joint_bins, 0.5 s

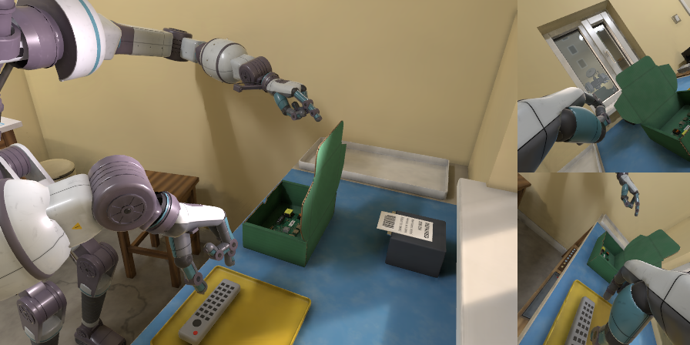R joints 82 46 -57 109 73 -58 -35, 727 -89 88, 30 0 -95, 16 99 5, 36, tips 22 19 153, 22 97 155, 9 54 93. L joints 2 79 19 117 63 -15 15, 694 454 189, 54 -18 -82, -78 27 -57, 0, tips 45 -96 117, 40 -136 150, 7 -50 80. Torso joints 393. Base. Camera 1018 -507 554, -39 80 -46, 90 44 1

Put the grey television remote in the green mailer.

129 135 126 127 140 128 98 77 128 128 128 128 128 128 128 128 128 128 128 128 128 128 128 128 0 128 128 128 128 128 128 128 128 128 128 128 128 128
